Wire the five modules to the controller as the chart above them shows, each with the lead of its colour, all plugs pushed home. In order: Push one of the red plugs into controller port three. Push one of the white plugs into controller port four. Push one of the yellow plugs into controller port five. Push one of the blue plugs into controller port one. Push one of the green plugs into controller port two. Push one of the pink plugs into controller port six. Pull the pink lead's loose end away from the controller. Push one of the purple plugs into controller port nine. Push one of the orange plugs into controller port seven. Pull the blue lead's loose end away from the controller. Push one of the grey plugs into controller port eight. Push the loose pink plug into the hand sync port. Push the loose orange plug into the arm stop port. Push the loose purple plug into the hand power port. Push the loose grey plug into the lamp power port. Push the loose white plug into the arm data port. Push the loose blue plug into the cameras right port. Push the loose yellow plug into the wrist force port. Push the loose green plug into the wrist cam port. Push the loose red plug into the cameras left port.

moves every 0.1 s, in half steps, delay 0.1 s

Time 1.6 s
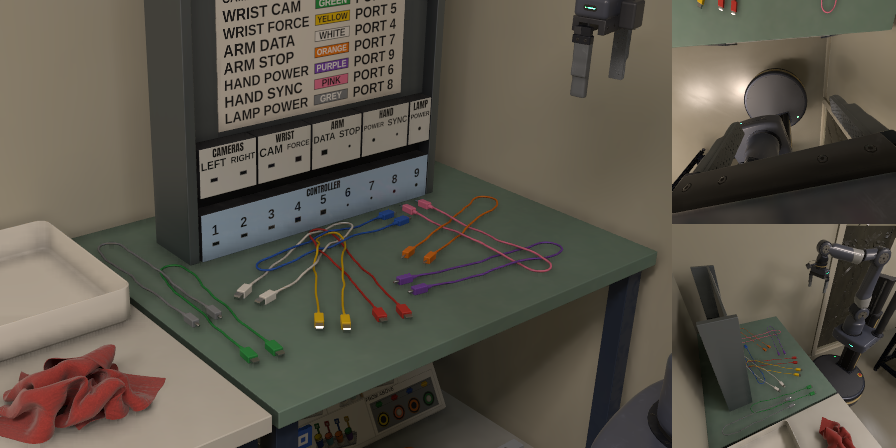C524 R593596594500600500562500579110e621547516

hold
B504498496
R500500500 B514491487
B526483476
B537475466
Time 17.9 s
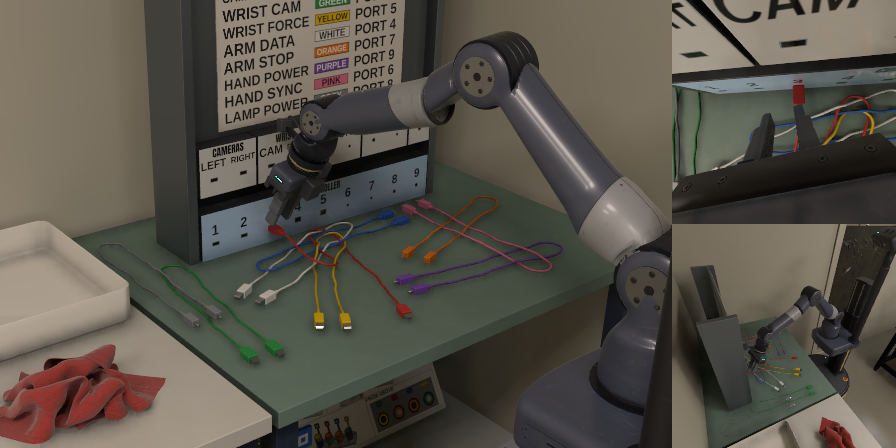C524 R478680665462589525558501582027e559593601

R485494452500432500500
R487494453500432500500
R487498451500434500500
R488500449500434500500
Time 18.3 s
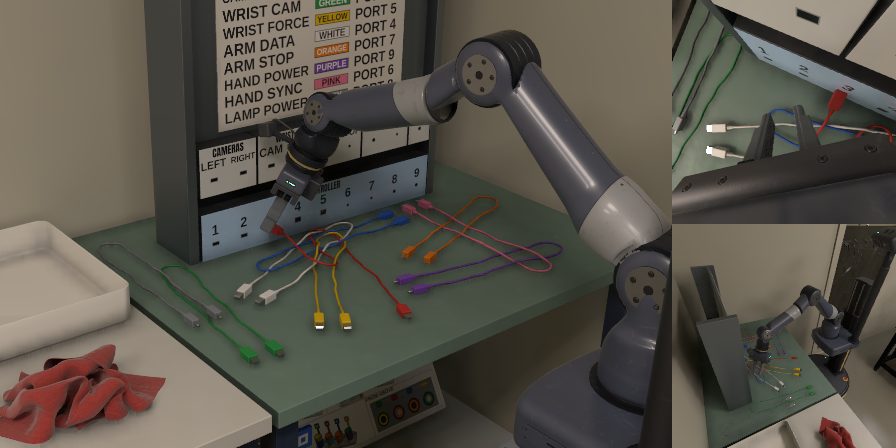C524 R474679654455589504511501599027e560592602

R488502449500432500500
R489502452500434500500
R491504452500436500500
R491504452499434502500
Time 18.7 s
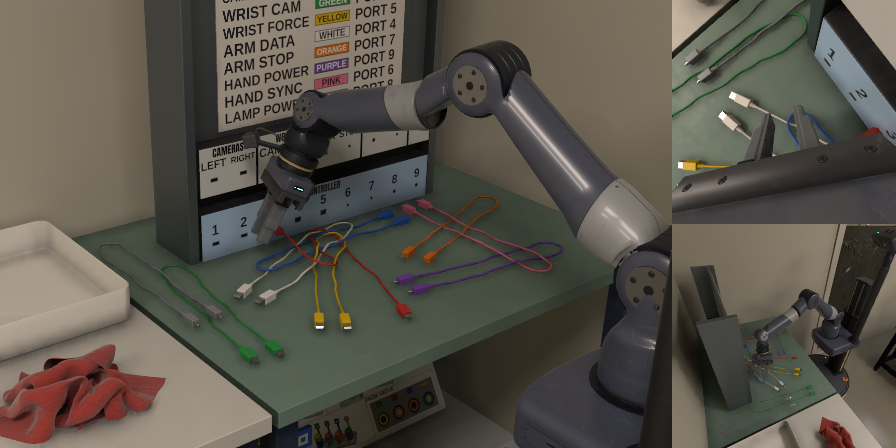C524 R471680644458589483462500592027e557597603

R493506453499434502500
R494508456500436500500
R495514460500434500500
R497522467498436499500
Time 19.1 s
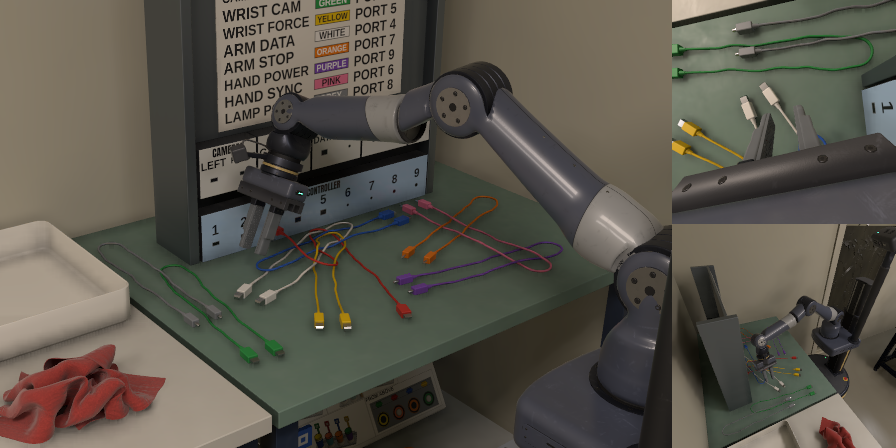C524 R469681634471589465422500563027e552605605

R500524477498452499500
R501520485500472500500
R503510492499488502500
R503502499499496502500
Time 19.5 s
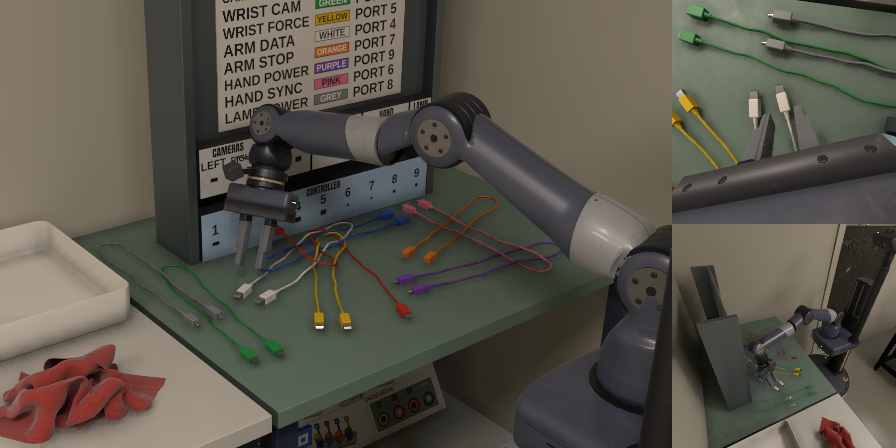C524 R469686629484589457407500536027e546617606

hold
hold
R499510491500502500500
R496524486500504500500
R495530483
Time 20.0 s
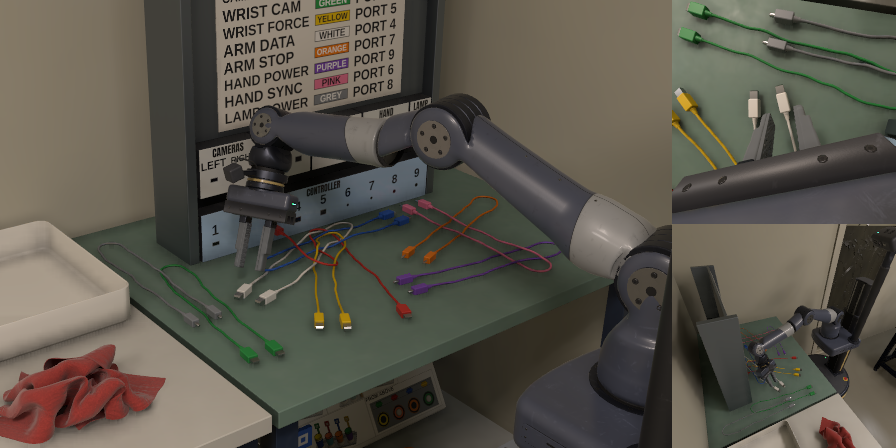C524 R469687629483589457407500536027e546617606

R496528486
R498524487
R499516489
R500506494
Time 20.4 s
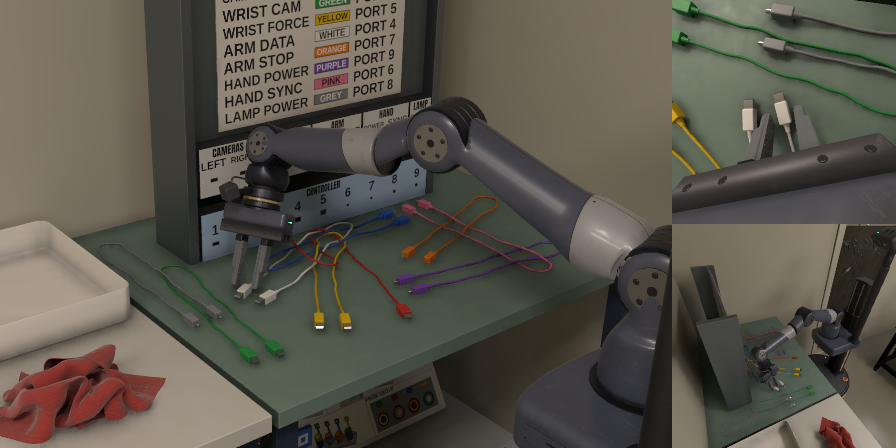C524 R467694626483589457407500537027e544618604

hold
hold
R502498501500500500473
hold
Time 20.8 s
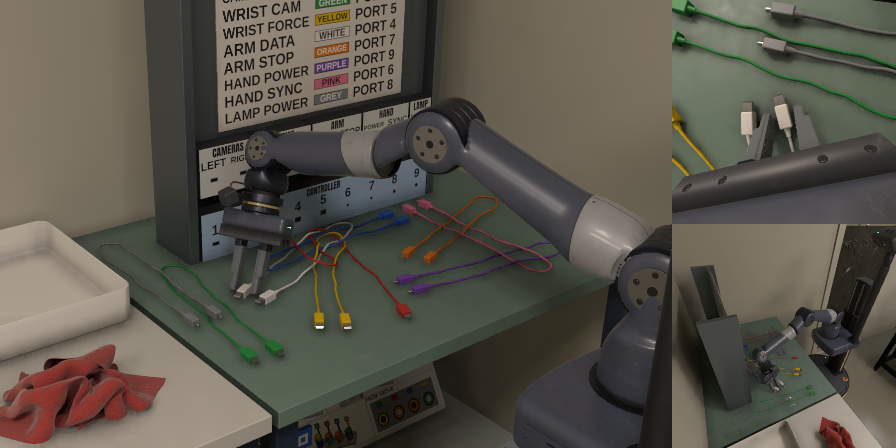C524 R467695625483589457407500537027e544618604

hold
hold
R503496499
R502492501
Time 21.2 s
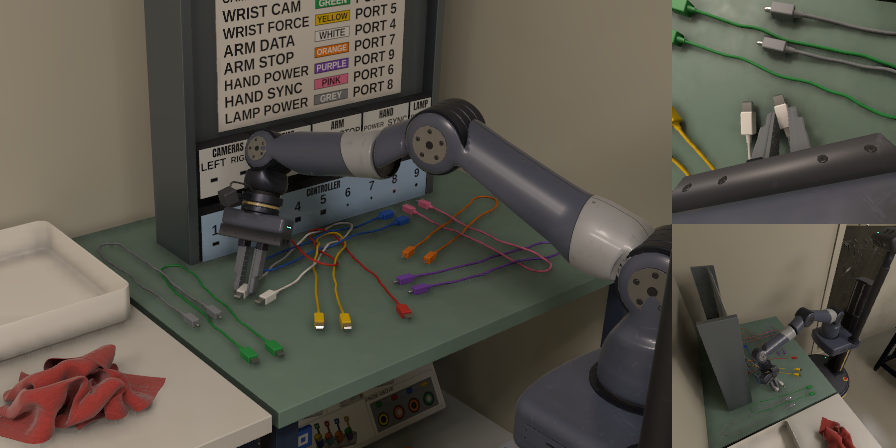C524 R467695625483589457407500537014e544619604

R503484503
R505470504
R506458506
R504458506
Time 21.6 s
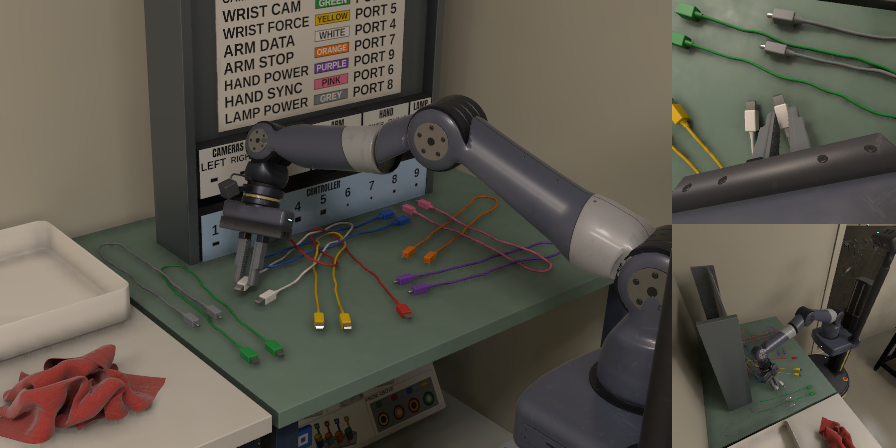C524 R467691626483589457407500537014e545617604

R504466506
R503480503
R504490501
hold
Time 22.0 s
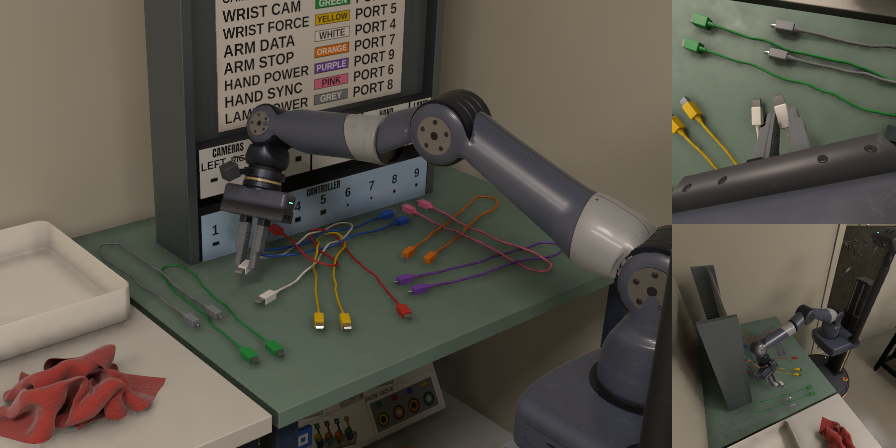C524 R468685627483589457407500537014e546615604

R503498499
R502498501500502500500
R514494515500520500500
R531490538500544500500
R542484555502558501500
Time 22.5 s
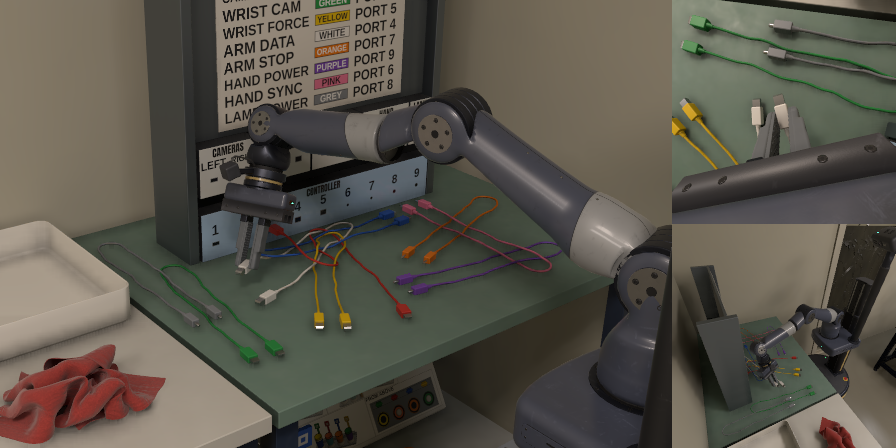C524 R469685628481589458409501542014e547613604

R542484555502560501500
R542484555500562500500
R542484555500562500500
R544484557501562498500
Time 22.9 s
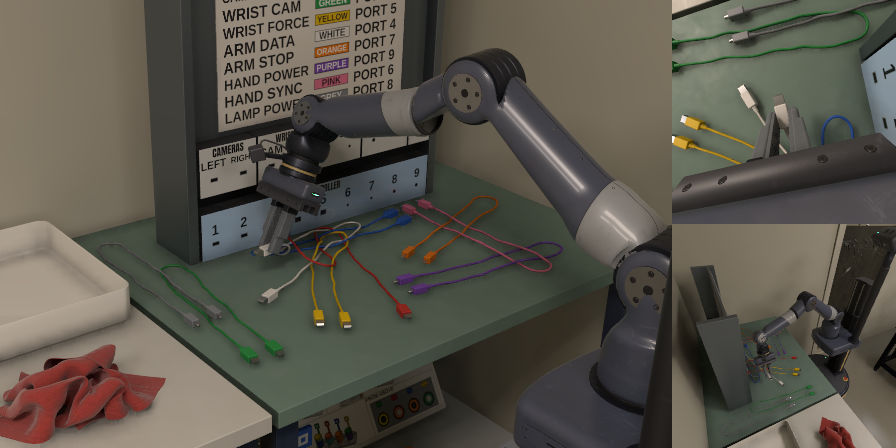C524 R477682640464589471437500578014e557599605

R544484556501560498500
R545486558501562498500
R545484558500562500500
R546486556500560500500
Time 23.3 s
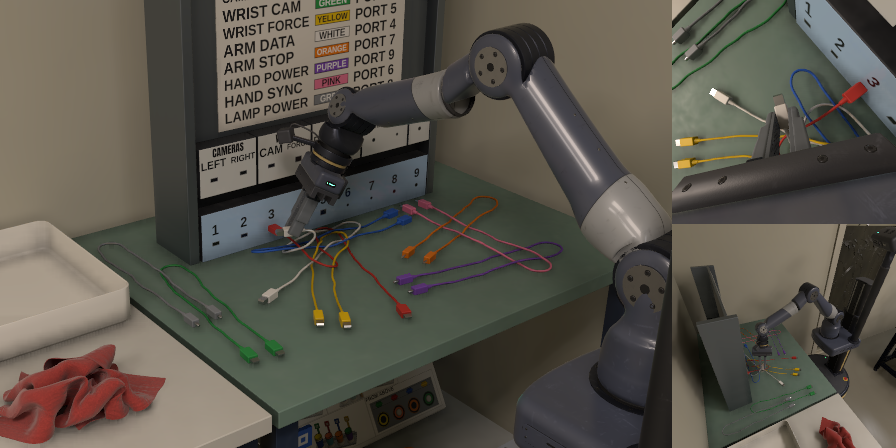C524 R486679652456589490480501598014e566590605

R546486556501560498500
R540494554501562498500
R529506550500562500500
R514522545502562501500
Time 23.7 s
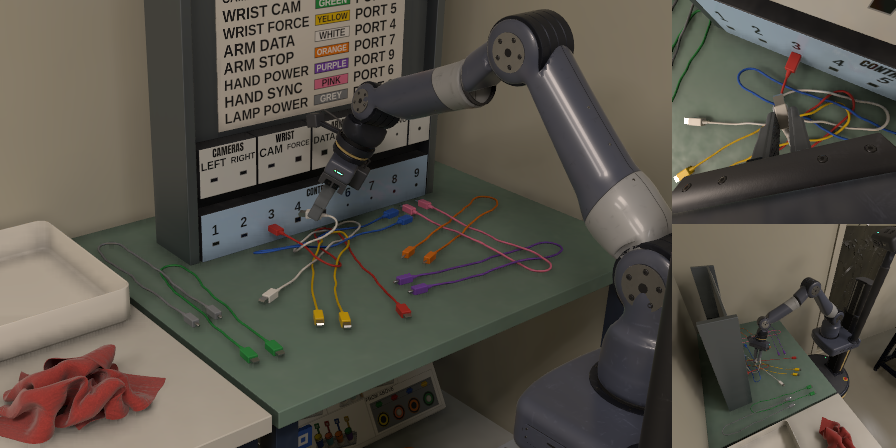C524 R496677665457590510525501597014e571585604

R501538539500562500500
R489548538500562500500
R481548538500556500500
R481534530502540501500
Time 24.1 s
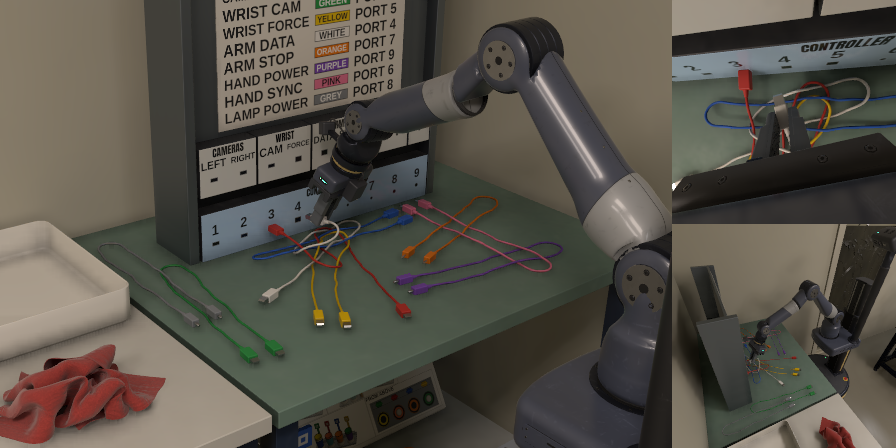C524 R496685674466590528566502575014e567589605

R488512517
R495498507
hold
R502500501
